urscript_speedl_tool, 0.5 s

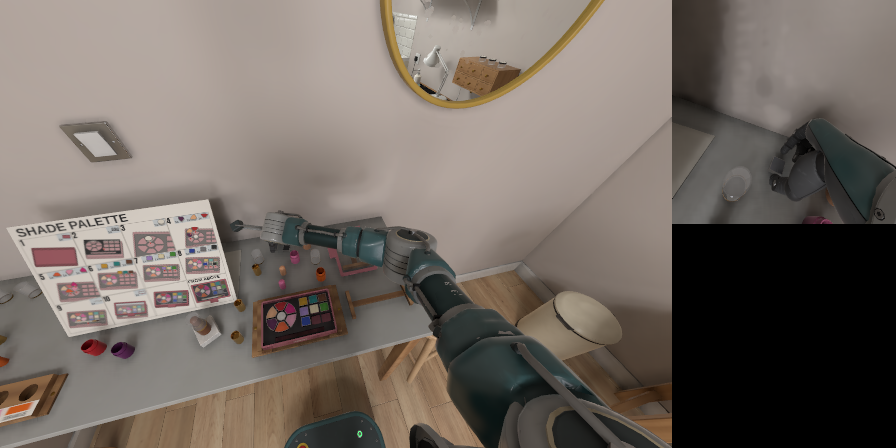R -214 602 483, -22 98 -1, -7 0 100, 20, tips 15 22 124, 15 71 126, 6 43 74, -10 40 66, -21 40 59. Base. Camera 628, 0 72 69, 100 0 0

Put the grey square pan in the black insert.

speedl(in_tool([-0.005, 0.000, 0.020, 0.00, 0.00, 0.00]), a=5)
rq_move(203)
set_thumb([0.000, 0.000, 0.000])
set_index([0.000, 0.000, 0.000])
set_middle([0.000, 0.000, 0.000])
set_ring([0.000, 0.000, 0.000])
set_little([0.000, 0.000, 0.000])
set_base([0.000, 0.000, 0.000])
